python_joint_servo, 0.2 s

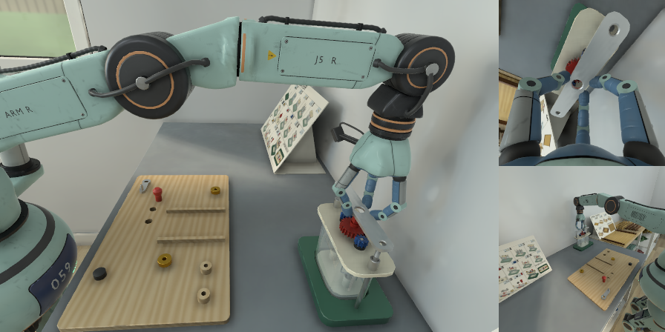R joints 4 62 25 0 88 -4, 693 -47 192, 0 0 -100, 100 0 0, 28, tips 0 -28 146, 14 13 143, -14 13 143. Torso joints 313. Base. Camera 439 -411 492, 9 86 -49, 100 -8 4
arm.servo_j([0.068, 1.075, 0.443, 0.006, 1.541, -0.065])
arm.gripper.move(0.028)
arm.move_thumb(0.000, -0.028, 0.146)
arm.move_index(0.014, 0.013, 0.143)
arm.move_middle(-0.014, 0.013, 0.143)
torso.move(0.313)
base.move(0.000, 0.000, 0.000)

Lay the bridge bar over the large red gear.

arm.servo_j([0.067, 1.093, 0.416, 0.004, 1.557, -0.064])
arm.gripper.move(0.014)
arm.move_thumb(0.000, -0.014, 0.141)
arm.move_index(0.010, 0.006, 0.140)
arm.move_middle(-0.010, 0.005, 0.140)
